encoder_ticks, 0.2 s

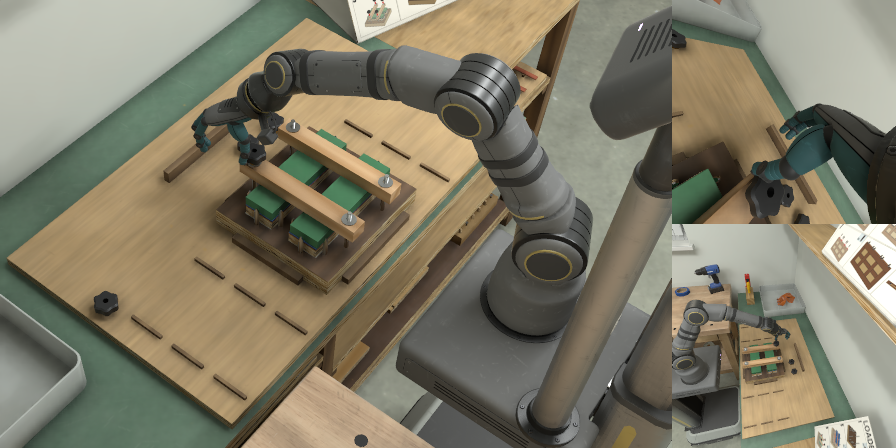R joints -22 27 -19 94 35 28 -38, 581 103 142, 0 0 -100, 94 34 0, 55, tips 23 3 104, 17 71 105, 3 71 105. Torso joints 494. Base. Camera -166 926 1326, 34 -53 -78, -80 -60 6
1795,2354,1834,3119,2444,2363,1612,55,23,3,104,17,71,105,3,71,105,494,0,0,2048

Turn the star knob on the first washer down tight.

1882,2349,1886,3120,2492,2384,1486,47,14,11,104,17,71,105,3,71,106,494,0,0,2048
